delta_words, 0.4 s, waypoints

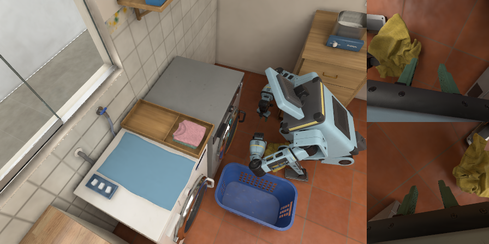R 573 1712 1185, 18 98 -5, 63 -16 -76, 44. L 482 1743 888, 18 98 -5, -92 18 35, 44. Base. Camera 2023, -8 82 57, 100 10 0

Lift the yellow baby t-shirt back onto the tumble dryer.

R right 22 down 95 near 4 tipnear 3 ccw 18 tipleft 1 L right 20 down 90 away 17 tipaway 2 cw 14 tipright 2 B500500500
